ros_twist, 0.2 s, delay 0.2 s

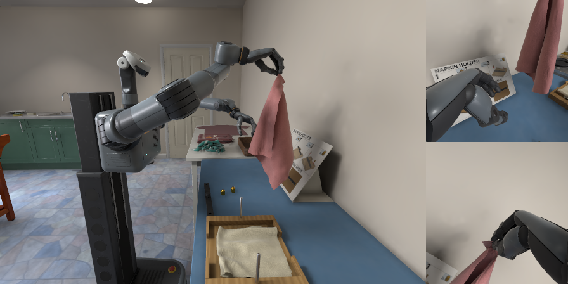R 660 -2 565, 68 5 -73, 73 6 68, 0, tips 16 45 121, 24 54 124, 6 54 124, -13 49 121. L 571 207 274, 2 -57 -82, -99 13 -11, 44, tips 17 -17 124, 26 -77 124, 6 -77 124, -15 -77 121. Base. Camera 460 -875 502, -6 97 -25, 100 6 0

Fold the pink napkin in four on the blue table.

right_twist: {linear: {x: 0.000, y: 0.000, z: 0.000}, angular: {x: 0.00, y: 0.00, z: 0.00}}
right_gripper: {position: 0.000}
right_thumb: {thumb_x: 0.000, thumb_y: 0.000, thumb_z: 0.000}
right_index: {index_x: 0.000, index_y: 0.000, index_z: 0.000}
right_middle: {middle_x: 0.000, middle_y: 0.000, middle_z: 0.000}
right_ring: {ring_x: 0.000, ring_y: 0.000, ring_z: 0.000}
left_twist: {linear: {x: 0.093, y: -0.047, z: 0.033}, angular: {x: -0.12, y: 0.11, z: -0.16}}
left_gripper: {position: 0.053}
left_thumb: {thumb_x: 0.000, thumb_y: 0.031, thumb_z: 0.000}
left_index: {index_x: 0.003, index_y: -0.029, index_z: 0.000}
left_middle: {middle_x: 0.000, middle_y: -0.030, middle_z: 0.000}
left_ring: {ring_x: -0.003, ring_y: -0.029, ring_z: 0.000}
cmd_vel: {linear: {x: 0.000, y: 0.000}, angular: {z: 0.00}}
